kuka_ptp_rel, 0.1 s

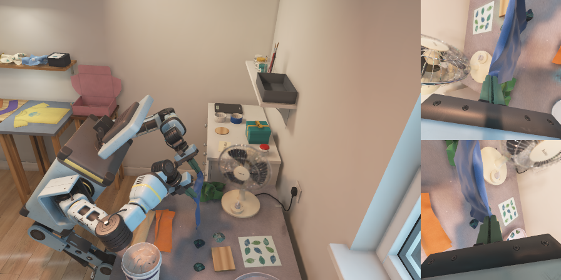R joints 143 44 -84 115 -103 78 -21, 576 -145 235, 60 19 -78, 79 0 61, 2. L joints 141 28 -83 107 -108 82 -13, 580 45 234, 60 -19 -78, -79 1 -62, 2. Torso joints 266. Base. Camera 631 -1145 1129, 0 86 -52, 100 3 6

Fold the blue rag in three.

R: GRIP(3.2)
L: GRIP(2.8)
